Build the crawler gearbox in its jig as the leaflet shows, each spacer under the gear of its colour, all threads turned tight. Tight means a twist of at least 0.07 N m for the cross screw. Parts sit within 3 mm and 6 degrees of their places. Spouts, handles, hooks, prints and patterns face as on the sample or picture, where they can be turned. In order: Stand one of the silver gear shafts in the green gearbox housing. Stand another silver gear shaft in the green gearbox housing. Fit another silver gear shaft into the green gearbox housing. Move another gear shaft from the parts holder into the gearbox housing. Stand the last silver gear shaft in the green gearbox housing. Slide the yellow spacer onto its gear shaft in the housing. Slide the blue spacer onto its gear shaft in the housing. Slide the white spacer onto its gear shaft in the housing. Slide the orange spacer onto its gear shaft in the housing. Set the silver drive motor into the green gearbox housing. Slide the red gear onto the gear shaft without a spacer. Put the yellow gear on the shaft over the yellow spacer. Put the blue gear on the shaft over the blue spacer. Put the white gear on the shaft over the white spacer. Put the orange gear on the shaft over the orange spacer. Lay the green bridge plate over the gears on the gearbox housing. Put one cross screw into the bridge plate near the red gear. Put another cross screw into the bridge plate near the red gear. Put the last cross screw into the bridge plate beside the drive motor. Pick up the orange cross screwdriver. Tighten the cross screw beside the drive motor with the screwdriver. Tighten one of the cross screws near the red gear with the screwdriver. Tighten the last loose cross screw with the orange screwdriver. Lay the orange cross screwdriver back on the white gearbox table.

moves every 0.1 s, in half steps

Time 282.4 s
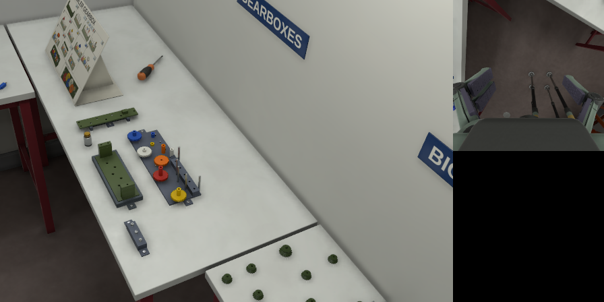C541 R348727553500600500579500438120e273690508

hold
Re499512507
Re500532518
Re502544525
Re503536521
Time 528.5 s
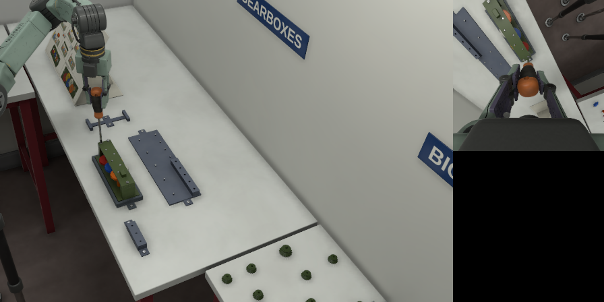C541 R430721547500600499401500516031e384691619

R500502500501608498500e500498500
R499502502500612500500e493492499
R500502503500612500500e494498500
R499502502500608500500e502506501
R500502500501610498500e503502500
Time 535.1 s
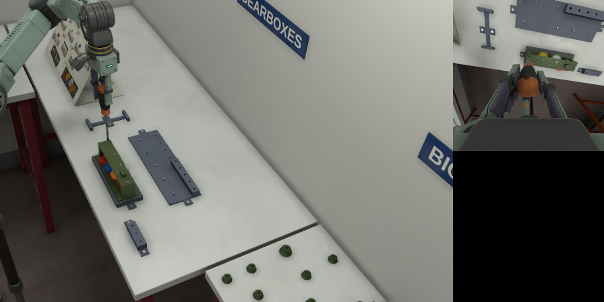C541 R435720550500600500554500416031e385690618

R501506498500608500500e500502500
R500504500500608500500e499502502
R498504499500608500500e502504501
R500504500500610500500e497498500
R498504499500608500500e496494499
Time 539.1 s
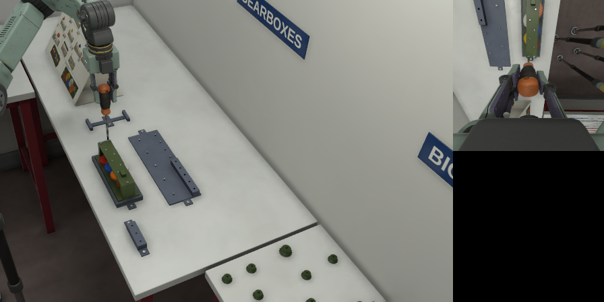C541 R435719550500600500418500443031e379681616

R500500500500396500500e498496499
R502500501500396500500e496494499
R502500501500398500500e494492498
R502498501500396500500e496494499
R500498500500394500500e502502501
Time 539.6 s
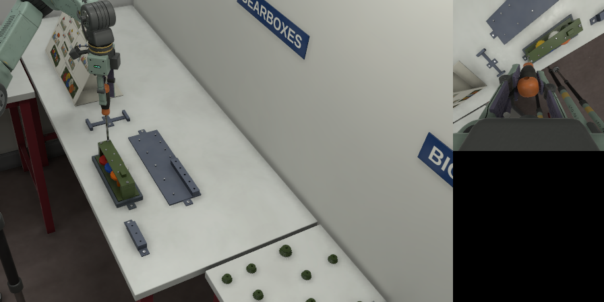C541 R436719550500600500500500400031e378680616

R499500502500396500500e502504501
R499500502500394500500e497500500
R499500502500396500500e496496499
R500500500500396500500e500502503
R500500500500402500500e503504503
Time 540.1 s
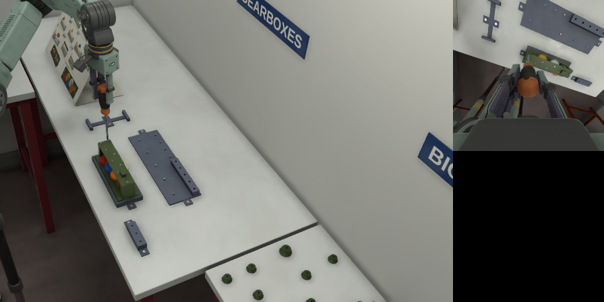C541 R435719550500600500582500442031e378680616

R500506500500422500500e505510504
R499510502500456500500
R500508500500518500500
R500502500500576500500e526536509
R501502498500604500500e535546508
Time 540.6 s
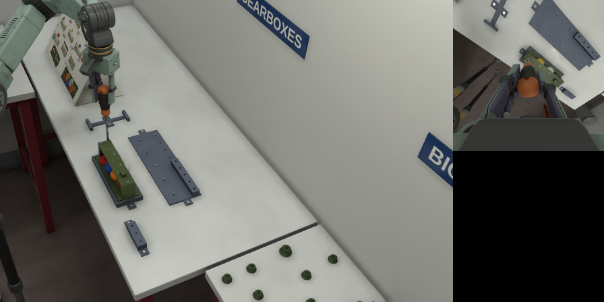C541 R435720550500600500587500451031e381685617

R501502498500610500500e525532505
R501502498500612500500e516520503
R500502500500608500500e506510502
R500502500500610500500e499502502
R501502498500610500500e496494499
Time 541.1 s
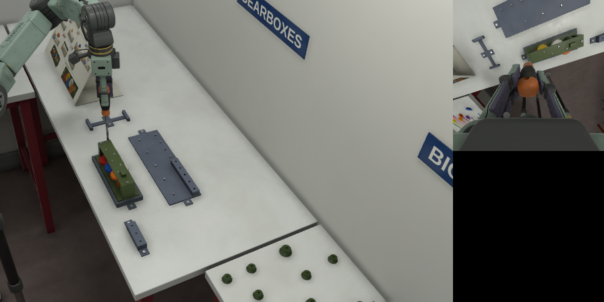C541 R435720550500600500506500400031e384689618

R501502498500610500500e504506501
R498502499500612500500e504508501
R498502499500610500500e500504503
R498502499500608500500e500504503
R498502499500610500500e502504501
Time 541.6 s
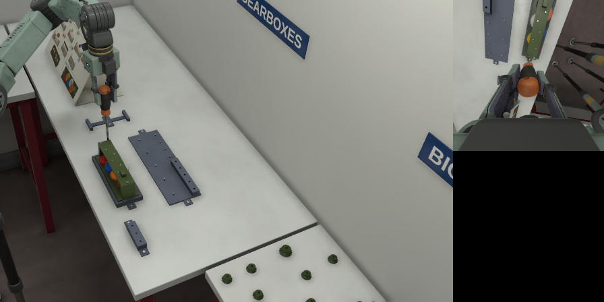C541 R435720550500600500419500441031e385690618

R498502499500610500500e497498500
R498502499500610500500e496498502
R499502502500610500500e499504502
R499502502499608502500e500506503
R499504502500608500500e496500502
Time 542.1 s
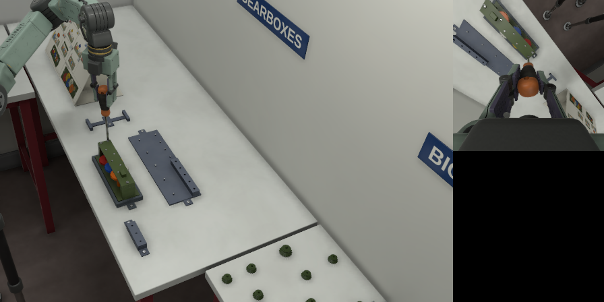C541 R435720550500600500407500536031e385691618

R497502500500612500500e496498502
R500502500500610500500e499502502
R502502501499610502500e502504501
R502504501499608502500e499500502
R499502502500608500500e496498502
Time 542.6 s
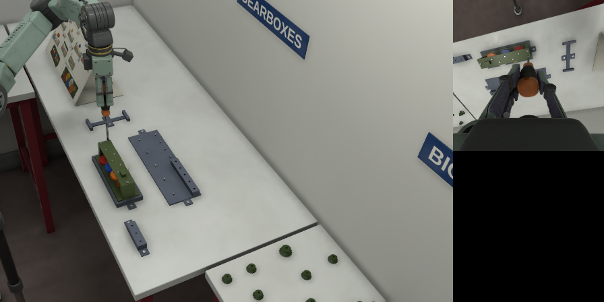C541 R435720550500600500482500598031e385690618

R499502502500600500500e502506501
R500502500500564500500
hold
R500502500
hold
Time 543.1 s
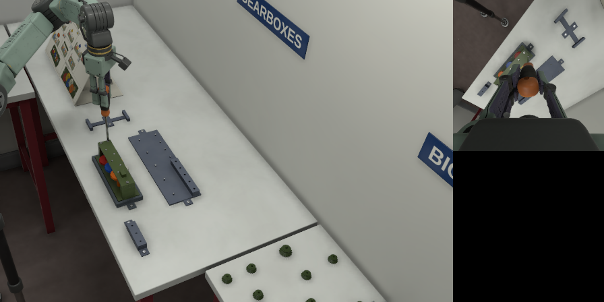C541 R435720550500600500530500595031e386692619

hold
R500498500500492500500
R500492500500478500500
R501492498500446500500e475460492
R501496498499414502500e461444491
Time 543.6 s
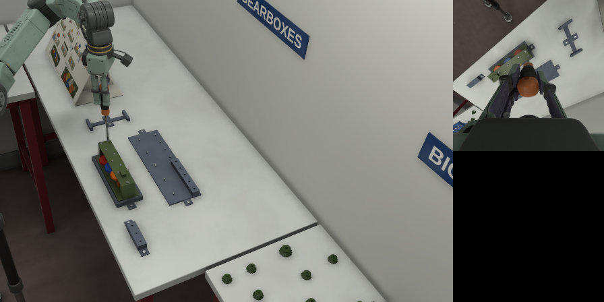C541 R435720550500600500503500600031e383688618

R500498500500400500500
R500500500500396500500e477470494
R500500497500396500500e496496499
R501500498500396500500e504506501
R501498498500396500500e500500500
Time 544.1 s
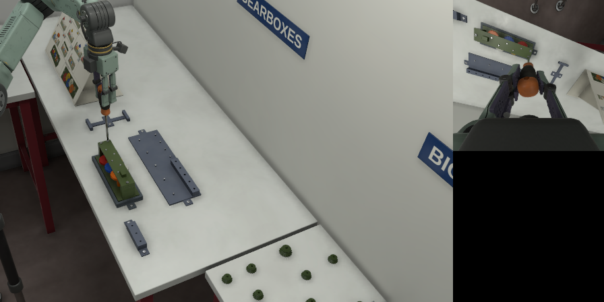C541 R435719550500600500420500560031e379681616

R500498500500394500500e497496500
R500500500500396500500e502502501
R503500500500396500500e504504501
R503500500500396500500e500500500
R500500500500396500500e498496499
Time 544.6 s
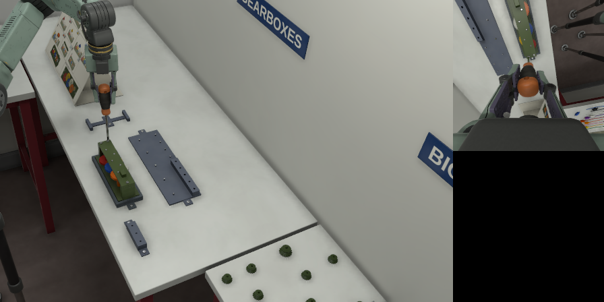C541 R435719550500600500405500469031e379681616

R500500500500394500500e500500500
R502500501500394500500e503504500
R502500501500396500500e500500500
R500500500500396500500e498498499
R500500500500396500500e502502501
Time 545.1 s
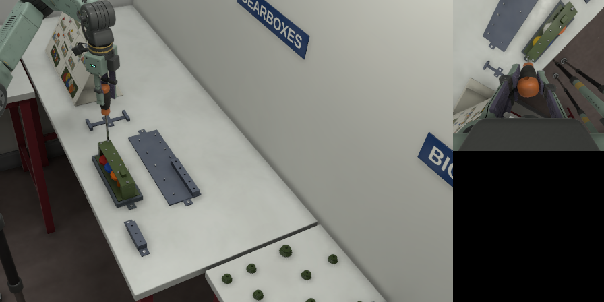C541 R435719550500600500471500404031e378681616

R502500501500396500500e503504503
R502498501500394500500e500498500
R499500502500396500500e496498499
R499500502500396500500e499502502
R499500502500394500500e502504501
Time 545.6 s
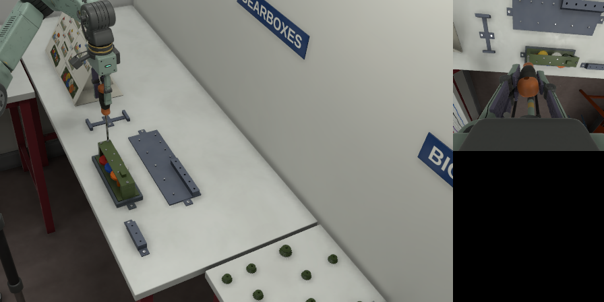C541 R435719550500600500561500421031e378681616

R500500500500396500500e500500500
R500500500500398500500e500500500
R499504502500422500500
R499510502500458500500e500506503
R500508500500518500500e522534511
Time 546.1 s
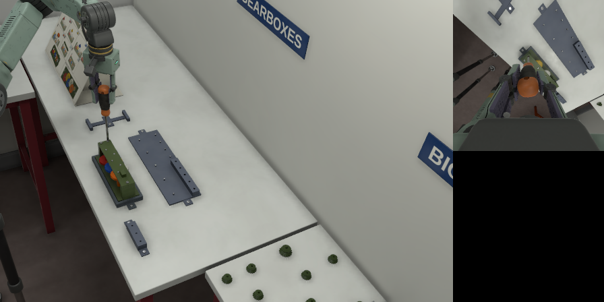C541 R435720550500600500597500474031e378681617

R501504498500576500500e541556513
R503502500500604500500e539554509
R501502498500610500500e522532505
R500502500500612500500e507510501
R500502500500610500500e497498500
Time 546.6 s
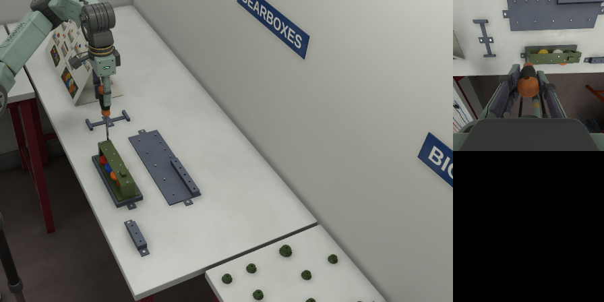C541 R435720550500600500536500407031e385690618

R501502498500612500500e499500502
R500502497500610500500e502502501
R500502497500610500500e497498500
R498502499500610500500e494496500
R500502500500610500500e497502503
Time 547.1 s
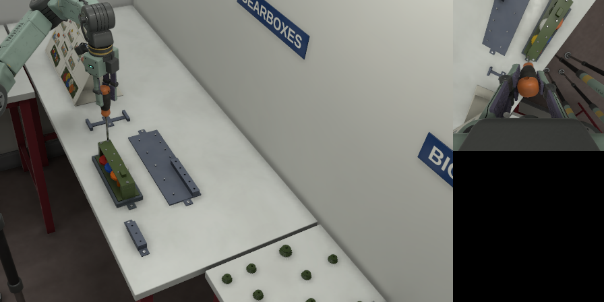C541 R435720550500600500440500420031e385689618

R498502499500612500500e504506501
R498502499500608500500e499500502
R498502499500610500500e494496500
R500502500500608500500e499502502
R500502500500610500500e502506501
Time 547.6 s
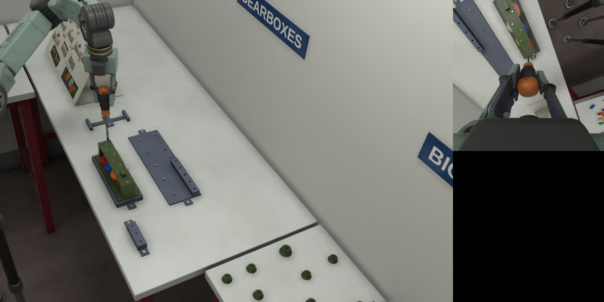C541 R435721550500600500400500507031e385690618

R499502502500608500500e495500503
R499502502500610500500e496498502
R499502502500608500500e500504503
R500502500500610500500e502504501
R500502500500610500500e497500500
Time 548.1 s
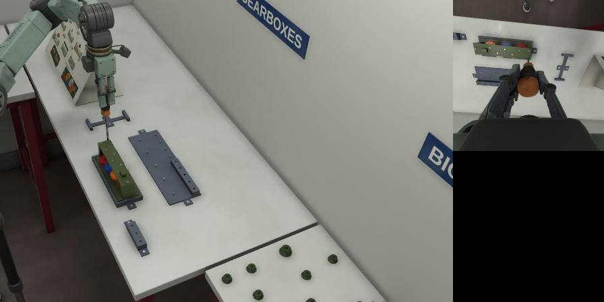C541 R435721550500600500453500588031e385690618

R502502501500608500500e497498500
R502502501500610500500e499502502
R502502501500602500500e499502502
R500502500500566500500
R500502500500524500500e499502502
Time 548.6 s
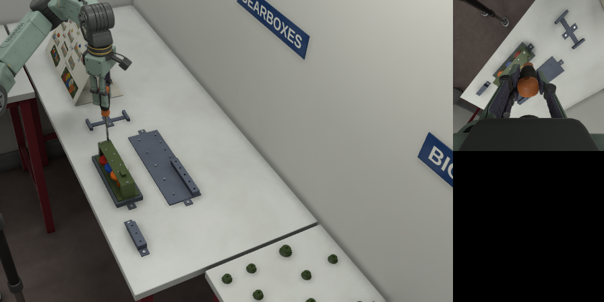C541 R435721550500600500529500596031e385690618

hold
hold
R500498500500490500500
R500492500500478500500
R500492500500446500500e477464494
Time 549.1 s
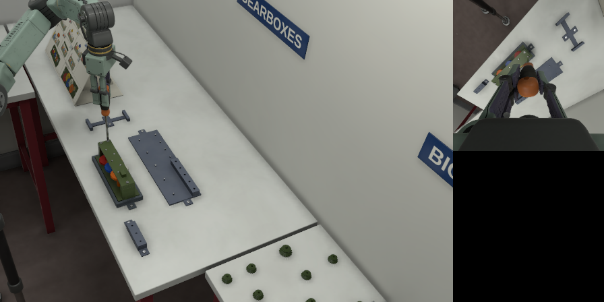C541 R435720550500600500519500598031e384689618

R500496500500414500500e461446491
R498498499500398500500e468458491
R500498497498396499500e484480494
R501500498500396500500e496494499
R501500498500394500500e503500500
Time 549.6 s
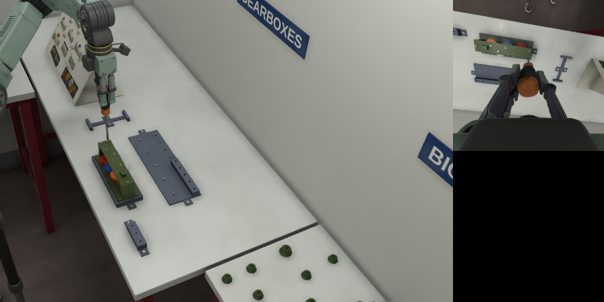C541 R435719550500600500433500574031e378680616

R501500498500396500500e504504501
R500500500500394500500e498498499
R502500501500398500500e498496499
R503500500500396500500e502502501
R501500498500394500500e504504501
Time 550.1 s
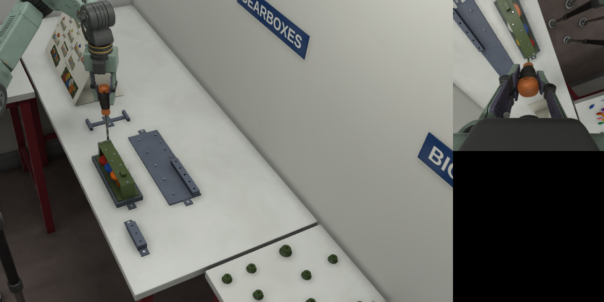C541 R435720550500600500401500488031e378680616

R500500500500394500500e498500499
R500498500500394500500e496496499
R502500501500396500500e502502501
R502500501500396500500e504504501
R502500501500394500500e500500500
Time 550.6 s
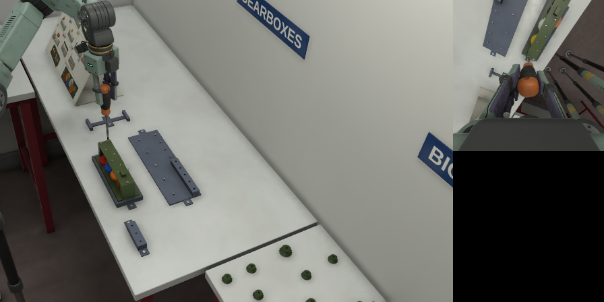C541 R435720550500600500453500412031e378681616

R500498500500396500500e498496499
R500500500500394500500e500500500
R500500500500398500500e502504501
R500500503500396500500e499500502
R500498503500394500500e497498500
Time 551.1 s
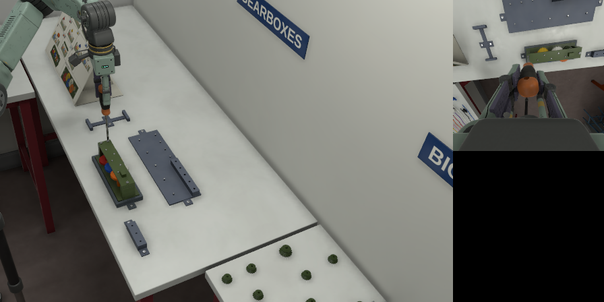C541 R436719550500600500546500411031e378680616

R499500502500394500500e499502502
R500500500500396500500e502504501
R500500500500400500500e497498500
R500506500500424500500e505508504
R499510502500458500500e509518508
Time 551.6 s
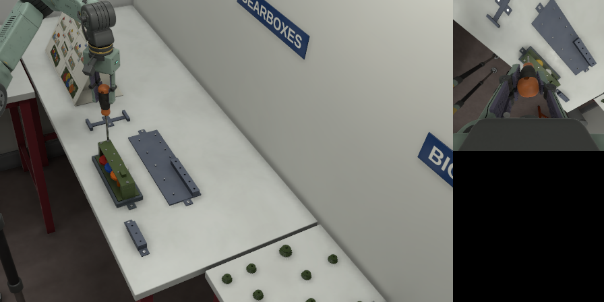C541 R435720550500600500596500473031e378681616

R500508500500518500500
R500502500500576500500e525536508
R501502498500606500500
R501502498500612500500e522530505
R501502498500612500500e504506501
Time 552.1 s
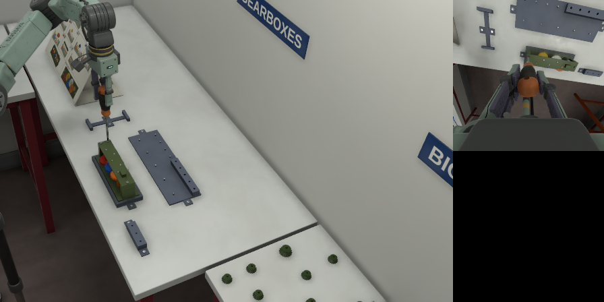C541 R436721550500600500553500415031e385690618

R500502500500610500500e499500502
R500502500500608500500e502504501
R501502498500612500500e496498502
R500502497500610500500e496494499
R498502499500610500500e500500500
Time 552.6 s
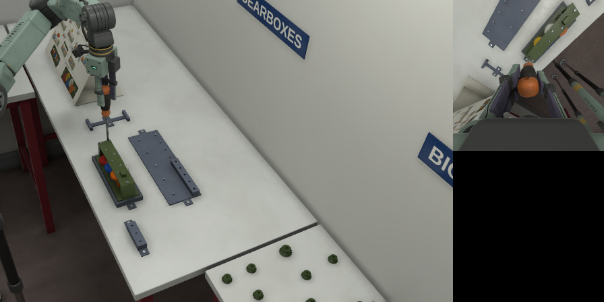C541 R435721550500600500457500410031e384689618

R498502499500610500500e502504501
R500502500500608500500e503508503
R498502499500610500500e507510501
R498502499500608500500e503508503
R498502499500608500500e496498502
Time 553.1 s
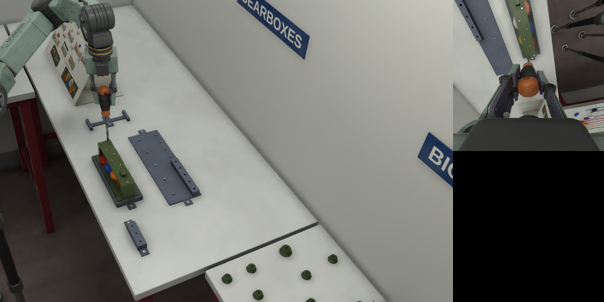C541 R435721550500600500401500488031e385691618

R499502502500610500500e493498502
R499502502500608500500e497504503
R499502502500610500500e500504503
R500502500500610500500e497496500
R500502500500610500500e497498500
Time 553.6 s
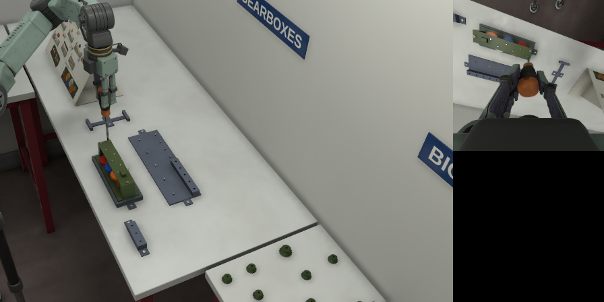C541 R435721550500600500436500577031e385690618

R500502500500612500500e499504502
R500502503500610500500e500506503
R500502503500608500500e496500502
R502502501500602500500e499500502
R500502500500564500500e500500500
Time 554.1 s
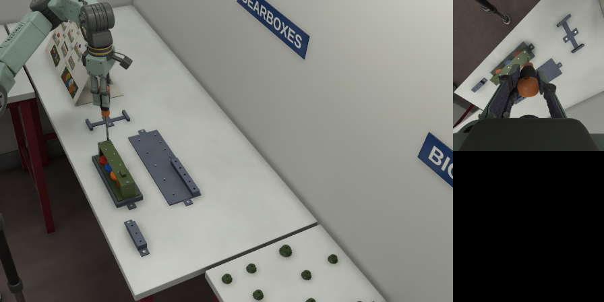C541 R435721550500600500525500597031e385690619

hold
hold
hold
R500498500500492500500
R500492500500478500500
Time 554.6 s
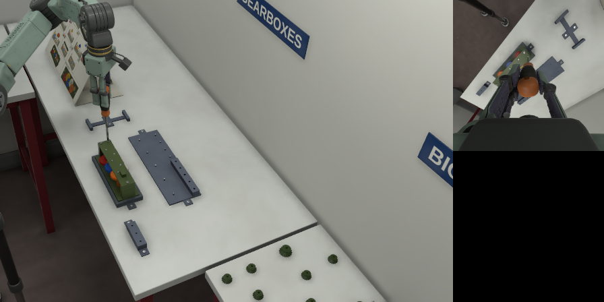C541 R435721550500600500526500597031e384690618

R500492500500446500500e477464494
R500496500500414500500e462446489
R500498497500400500500e469458490
R501500498498396499500e484480494
R500500500498398499500e496496499
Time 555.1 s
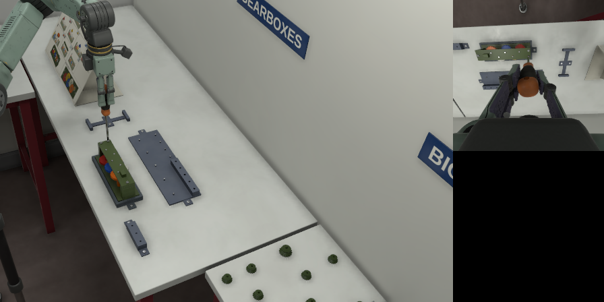C541 R435720550500600500447500585031e378681616

R500500500500396500500e502502501
R501500498500396500500e506502500
R501500498500396500500e501498498
R501500498500396500500e498496499
R500500500500398500500e503502500
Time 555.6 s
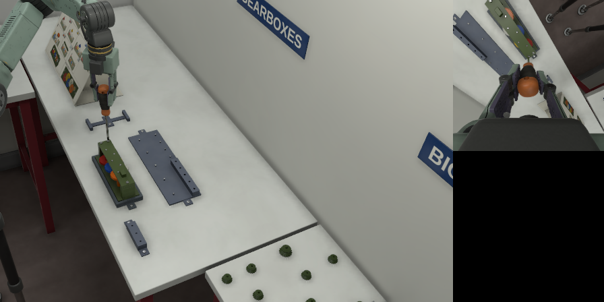C541 R435720550500600500400500507031e378681616

R500498500500396500500e504504501
R500500500500394500500e500500500
R502500501500394500500e498498499
R502500501500396500500e500502500
R502500501500396500500e502504501
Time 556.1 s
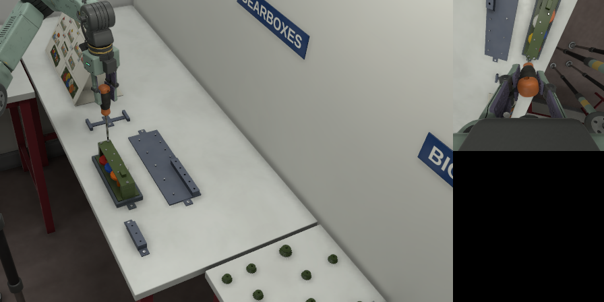C541 R435720550500600500437500422031e378681616

R502500501500396500500e500498500
R500498500500396500500e497496500
R500498500500396500500e502502501
R500500500500396500500e503506503
R502500501500394500500e499500502
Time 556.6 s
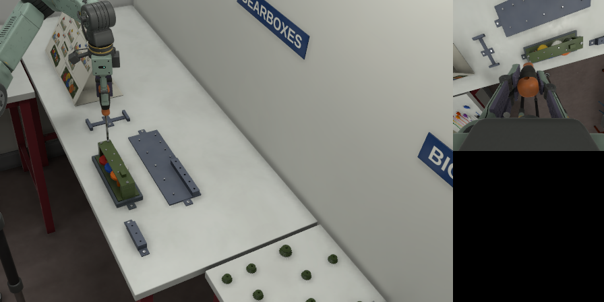C541 R435720550500600500529500404031e379681616

R500500503500398500500e496496499
R499500502500396500500e499502502
R500500500500396500500e503506503
R500500500500400500500e496496499
R499504502500422500500e493494499
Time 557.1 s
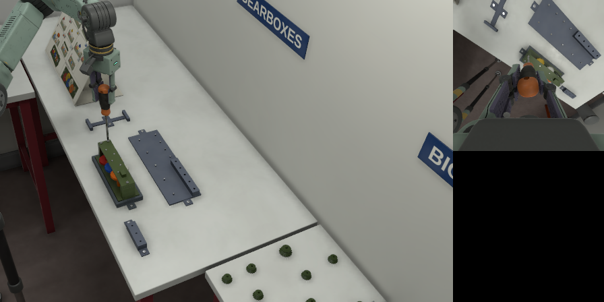C541 R435720550500600500594500465031e378681616

R499508502500450500500e503512505
R500508500500476500500e509518508
R500504500500492500500
hold
hold
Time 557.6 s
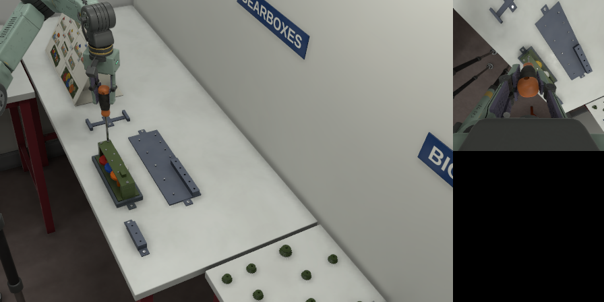C541 R435721550500600500598500481031e379683617

R500502500500546500500
R501504498500590500500
R501504498500610500500e529538506
R501504498500610500500e513520503
R500504500500612500500e506512502
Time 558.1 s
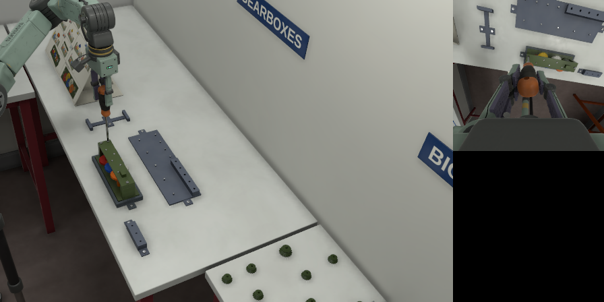C541 R435721550500600500554500416031e384690618

R501504498500612500500e502504501
R501504498500610500500e497498500
R500504497500612500500e500500500
R500504500500612500500e502504501
R500504500500612500500e496498502
